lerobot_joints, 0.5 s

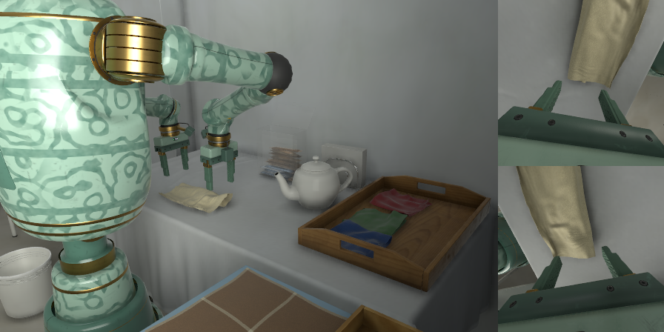R joints 86 14 -113 92 99 -73 14, 419 -24 75, -1 5 -100, 100 0 -1, 76. L joints 53 45 -72 106 90 -98 -2, 417 198 72, 1 -8 -100, -100 0 0, 70. Torso joints 347. Base. Camera -332 -884 495, 68 66 -31, 69 -72 -5
{"right_j1.pos": 85.9, "right_j2.pos": 13.6, "right_j3.pos": -113.2, "right_j4.pos": 92.4, "right_j5.pos": 98.7, "right_j6.pos": -73.3, "right_j7.pos": 13.6, "right_grip.pos": 69, "left_j1.pos": 53.4, "left_j2.pos": 44.7, "left_j3.pos": -71.7, "left_j4.pos": 106.1, "left_j5.pos": 89.8, "left_j6.pos": -97.7, "left_j7.pos": -2.4, "left_grip.pos": 64, "t1.pos": 347.3, "forward.pos": 0.0, "left.pos": 0.0, "turn_left.pos": 0.0}

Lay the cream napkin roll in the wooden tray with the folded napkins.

{"right_j1.pos": 82.9, "right_j2.pos": 4.0, "right_j3.pos": -113.4, "right_j4.pos": 81.8, "right_j5.pos": 100.3, "right_j6.pos": -75.4, "right_j7.pos": 13.9, "right_grip.pos": 65, "left_j1.pos": 51.5, "left_j2.pos": 42.3, "left_j3.pos": -71.8, "left_j4.pos": 101.3, "left_j5.pos": 86.5, "left_j6.pos": -94.7, "left_j7.pos": -5.8, "left_grip.pos": 60, "t1.pos": 347.3, "forward.pos": 0.0, "left.pos": 0.0, "turn_left.pos": 0.0}
